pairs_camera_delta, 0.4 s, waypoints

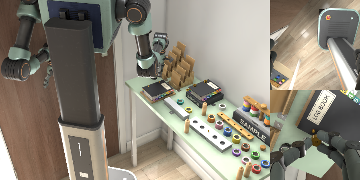R 147 -95 2010, 2 82 58, -43 53 -73, 6, tips 0 -13 145, 12 11 146, -12 10 146. L -429 -17 1865, 1 81 58, 96 15 -22, 126, tips 0 75 145, 12 -74 147, -12 -74 147. Base. Camera 1206, -2 -81 -58

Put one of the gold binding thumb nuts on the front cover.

R: position x=-3 y=+10 z=+13 rotation rx=+0.5 ry=-0.1 rz=+0.1 grip=-6 thumb thumb_x=+0 thumb_y=+10 thumb_z=-5 index index_x=+0 index_y=-10 index_z=-4 middle middle_x=+0 middle_y=-8 middle_z=-3 | L: position x=+0 y=+0 z=+1 | base forward=+0 left=+0 turn_left=+0.0
